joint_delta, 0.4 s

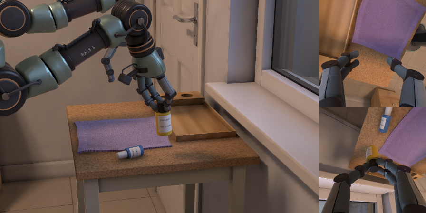R joints 10 -5 107 0 -95 -104, 540 -195 135, 38 9 -92, -24 97 0, 14, tips 0 -16 145, 12 15 147, -12 16 147. L joints 38 -13 67 -2 -108 8, 583 100 134, -6 -14 -99, -100 0 6, 64, tips 0 41 146, 12 -40 147, -12 -40 147. Torso joints 771. Base. Camera -59 -1257 510, 47 83 -30, 87 -49 0

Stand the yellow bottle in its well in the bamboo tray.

R643499298467566596486t500511496i500492497m500491497 L499500502500499500501t500500500i500499500m500499500
